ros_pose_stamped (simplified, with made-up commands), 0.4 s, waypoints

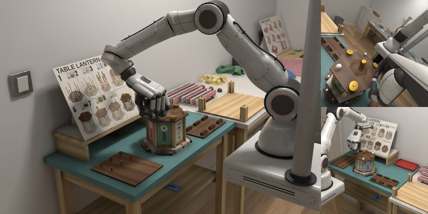R 541 88 147, -5 -2 -100, -94 -33 5, 2, tips 25 49 155, 26 81 157, 9 63 94, -14 60 84, -31 58 76. Base. Camera -338 1160 720, 58 -73 -35, -79 -61 -3
pose: {position: {x: 0.5406, y: 0.0883, z: 0.1471}, orientation: {x: 0.816, y: -0.577, z: -0.015, w: 0.022}}
gripper: {position: 0.0019}
thumb: {thumb_x: 0.0247, thumb_y: 0.0487, thumb_z: 0.1547}
index: {index_x: 0.0257, index_y: 0.0807, index_z: 0.1573}
middle: {middle_x: 0.0092, middle_y: 0.0629, middle_z: 0.0943}
ring: {ring_x: -0.0144, ring_y: 0.0595, ring_z: 0.0841}
little: {little_x: -0.0305, little_y: 0.0575, little_z: 0.0762}
base: {forward: 0.0000, left: 0.0000, turn_left: 0.000}

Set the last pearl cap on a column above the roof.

pose: {position: {x: 0.5406, y: 0.0884, z: 0.1444}, orientation: {x: 0.818, y: -0.575, z: -0.015, w: 0.022}}
gripper: {position: 0.0000}
thumb: {thumb_x: 0.0251, thumb_y: 0.0518, thumb_z: 0.1533}
index: {index_x: 0.0260, index_y: 0.0780, index_z: 0.1560}
middle: {middle_x: 0.0092, middle_y: 0.0630, middle_z: 0.0944}
ring: {ring_x: -0.0139, ring_y: 0.0592, ring_z: 0.0844}
little: {little_x: -0.0299, little_y: 0.0574, little_z: 0.0762}
